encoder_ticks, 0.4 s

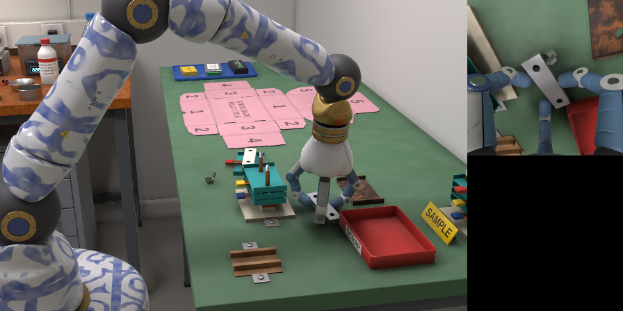R joints -5 28 3 91 7 62 52, 538 90 856, -3 13 -99, 67 -73 -12, 39, tips 0 -28 133, 24 14 133, -24 13 132. Torso joints 392. Base. Camera 253 -830 1362, 13 91 -38, 99 -15 -2
1996,2367,2083,3088,2126,2751,2636,39,0,-28,133,24,14,133,-24,13,132,392,0,0,2048

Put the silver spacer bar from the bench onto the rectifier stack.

1996,2367,2083,3087,2126,2751,2636,31,0,-27,133,21,13,133,-17,10,133,392,0,0,2048
